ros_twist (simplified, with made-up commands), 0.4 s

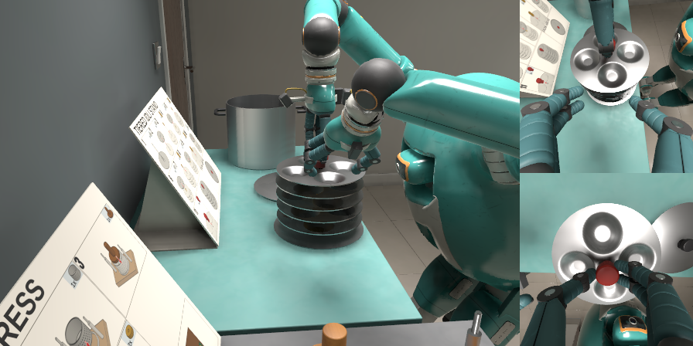R 400 71 1059, -2 0 -100, 5 -100 0, 24, tips 0 -21 145, 12 19 146, -12 21 146. L 402 194 1072, 4 -66 -75, -99 6 -11, 64, tips 0 41 145, 12 -40 147, -12 -40 147. Base. Camera 618 931 1356, -10 -93 -36, -99 11 -2

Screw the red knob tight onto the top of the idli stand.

right_twist: {linear: {x: 0.000, y: -0.002, z: -0.002}, angular: {x: -0.05, y: -0.01, z: -1.65}}
right_gripper: {position: 0.009}
right_thumb: {thumb_x: 0.000, thumb_y: -0.006, thumb_z: 0.001}
right_index: {index_x: 0.000, index_y: 0.003, index_z: 0.001}
right_middle: {middle_x: 0.000, middle_y: 0.003, middle_z: 0.000}
left_twist: {linear: {x: 0.000, y: 0.000, z: 0.000}, angular: {x: 0.00, y: 0.00, z: 0.00}}
left_gripper: {position: 0.065}
left_thumb: {thumb_x: 0.000, thumb_y: 0.000, thumb_z: 0.000}
left_index: {index_x: 0.000, index_y: 0.000, index_z: 0.000}
left_middle: {middle_x: 0.000, middle_y: 0.000, middle_z: 0.000}
cmd_vel: {linear: {x: 0.000, y: 0.000}, angular: {z: 0.000}}
